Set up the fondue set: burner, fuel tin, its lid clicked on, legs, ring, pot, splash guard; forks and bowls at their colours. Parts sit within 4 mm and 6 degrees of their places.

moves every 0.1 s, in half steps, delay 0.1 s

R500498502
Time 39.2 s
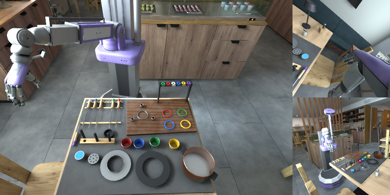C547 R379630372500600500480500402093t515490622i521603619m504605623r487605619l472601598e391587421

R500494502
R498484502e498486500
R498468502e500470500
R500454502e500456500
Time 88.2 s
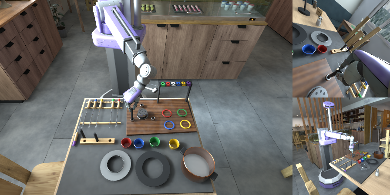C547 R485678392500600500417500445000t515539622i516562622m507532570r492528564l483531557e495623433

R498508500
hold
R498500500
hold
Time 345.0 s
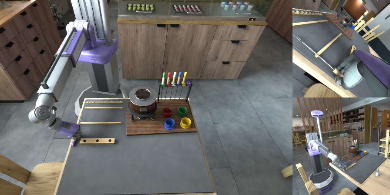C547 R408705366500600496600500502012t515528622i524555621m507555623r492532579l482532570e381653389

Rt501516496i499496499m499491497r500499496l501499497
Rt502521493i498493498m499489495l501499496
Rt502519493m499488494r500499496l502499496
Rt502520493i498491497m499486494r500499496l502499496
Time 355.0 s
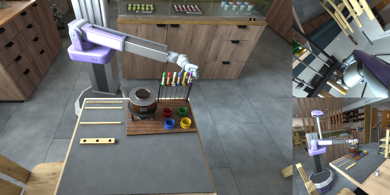C547 R570657432455487412589495455010t514529623i524554621m507555624r492528568l482529563e544658497

Rr500500499l500501500
Rt500499499i500501500m500501499r500500499l501500500
Rl501500500
Rt500496499i500505501m500505500r500500501
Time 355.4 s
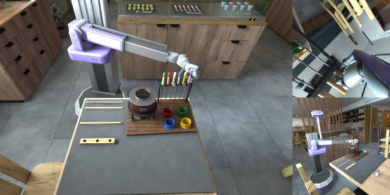C547 R570657432455487412589495455014t514527622i524555621m506557624r492528569l482529563e544658497

Rt501495500i500511502m500510500r500500503l500502504
Ri500511501m500511499r499502505l501502504
Rt501499500m500507499r499502505
Rt500502500i500503500r499502505l501501502
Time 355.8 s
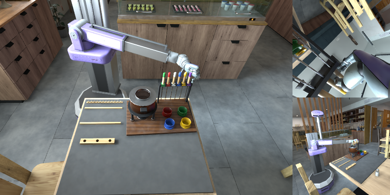C547 R570657432455487412589495455028t515523622i524566623m506567623r492529573l482530566e544658497

Rt500503500l501501502
Rt500503500r500501503l500501502
Rl500501502
Rt500502500l500501502
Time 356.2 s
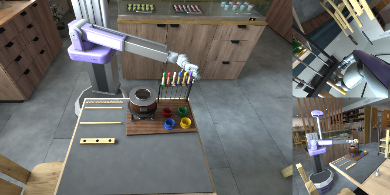C547 R570657432455487412589495455027t515526622i524568623m507568623r492531577l482531569e544658497

Rl500501502
hold
hold
hold
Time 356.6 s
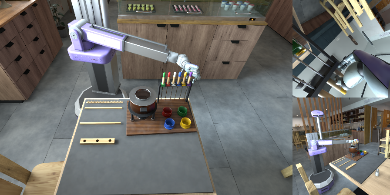C547 R570657432455487412589495455026t515527622i524568623m507568623r492531578l482532570e544658497

hold
hold
hold
R501494508
R507490517
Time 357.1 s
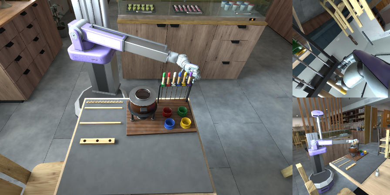C547 R571657433455487412589495455026t515528622i524568623m507568623r492531578l482532570e544657497

R514482528
R520474537
R525466549
R531462556
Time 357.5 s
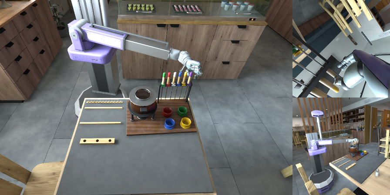C547 R575652440455487412589495455026t515528622i524568623m507568623r492531578l482532570e548653504

R533466556
R529474548
R522484537
R516490528
